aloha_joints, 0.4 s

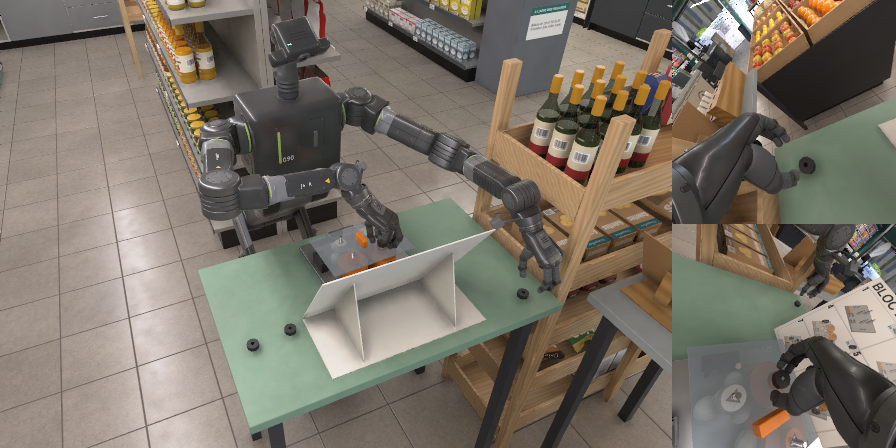R joints 101 19 -95 107 68 -60 51, 447 72 98, 0 -1 -100, 71 70 0, 34, tips 15 22 124, 24 71 126, 6 71 125, -10 41 61, -21 39 56. L joints 81 29 -56 41 52 -63 15, 728 350 67, 0 0 -100, -99 -13 0, 45, tips 15 -17 124, 23 -76 126, 6 -77 126, -10 -40 66, -22 -39 60. Torso joints 261. Base. Camera 1319 -509 992, -70 35 -63, 46 89 -1
[1.419, 0.506, -0.976, 0.718, 0.911, -1.101, 0.267, 0.46, 0.015, -0.017, 0.124, 0.023, -0.076, 0.126, 0.006, -0.077, 0.126, -0.010, -0.040, 0.066, -0.022, -0.039, 0.060, 1.764, 0.334, -1.659, 1.859, 1.180, -1.045, 0.888, 0.35, 0.015, 0.022, 0.124, 0.024, 0.071, 0.126, 0.006, 0.071, 0.125, -0.010, 0.041, 0.061, -0.021, 0.039, 0.056, 0.261, 0.000, 0.000, 0.000]

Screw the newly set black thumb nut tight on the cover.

[1.422, 0.509, -0.975, 0.724, 0.911, -1.106, 0.269, 0.46, 0.015, -0.017, 0.124, 0.023, -0.076, 0.126, 0.006, -0.077, 0.126, -0.010, -0.040, 0.066, -0.021, -0.039, 0.059, 1.669, 0.355, -1.552, 1.635, 1.733, -0.964, -0.227, 0.35, 0.015, 0.023, 0.124, 0.024, 0.071, 0.126, 0.006, 0.071, 0.126, -0.009, 0.039, 0.064, -0.021, 0.039, 0.059, 0.259, 0.000, 0.000, 0.000]
